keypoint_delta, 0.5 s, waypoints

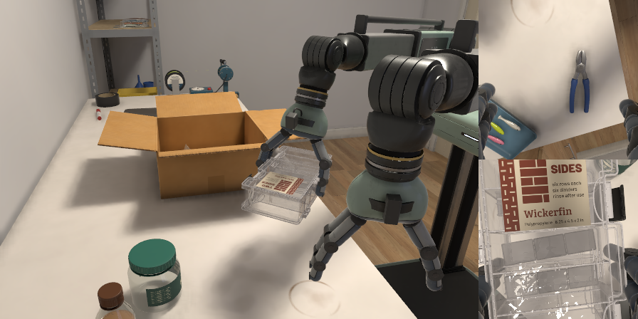R 100 339 665, -22 95 -21, -87 -10 49, 106, tips 0 -64 146, 12 55 146, -12 63 148. L 175 336 388, 0 100 0, 98 0 -19, 126, tips 0 75 145, 12 -74 147, -12 -74 147. Camera 528, 0 41 91, 100 0 0

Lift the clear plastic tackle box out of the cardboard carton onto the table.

R514623441486498507513501493t500525503i500476501m500484503 L500500500
